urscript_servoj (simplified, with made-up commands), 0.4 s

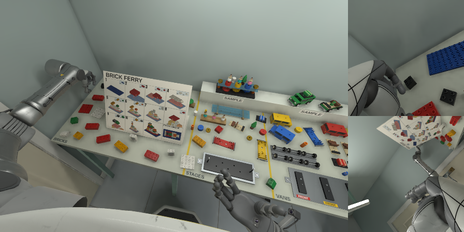R joints -43 20 -23 127 -39 63 -129, 228 -133 334, 13 28 95, 43 85 -31, 104, tips 9 -10 133, 25 112 135, 7 113 135, -11 113 131. L joints 28 55 -22 69 53 -51 12, 694 609 92, 0 0 -100, -99 -12 0, 24, tips 15 -23 122, 17 -79 123, 7 -47 80, -11 -43 71. Torso joints 811. Base. Camera 126 16 702, 59 11 -80, 19 -98 0
right: servoj([-0.7561, 0.3473, -0.4096, 2.2119, -0.6787, 1.0926, -2.2495])
right: rq_move(0)
right: set_thumb([0.009, -0.010, 0.133])
right: set_index([0.025, 0.112, 0.135])
right: set_middle([0.007, 0.113, 0.135])
right: set_ring([-0.011, 0.113, 0.131])
left: servoj([0.4854, 0.9648, -0.3798, 1.2048, 0.9269, -0.8869, 0.2069])
left: rq_move(196)
left: set_thumb([0.015, -0.023, 0.122])
left: set_index([0.017, -0.079, 0.123])
left: set_middle([0.007, -0.047, 0.080])
left: set_ring([-0.011, -0.043, 0.071])
set_torso([0.811])
set_base([0.000, 0.000, 0.0000])

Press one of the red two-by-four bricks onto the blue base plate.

right: servoj([-0.7559, 0.3470, -0.4097, 2.2115, -0.6786, 1.0935, -2.2501])
left: servoj([0.4801, 0.9307, -0.3914, 1.1564, 0.9078, -0.8383, 0.1889])
left: rq_move(197)
left: set_thumb([0.016, -0.023, 0.122])
left: set_index([0.017, -0.079, 0.124])
left: set_middle([0.006, -0.047, 0.080])
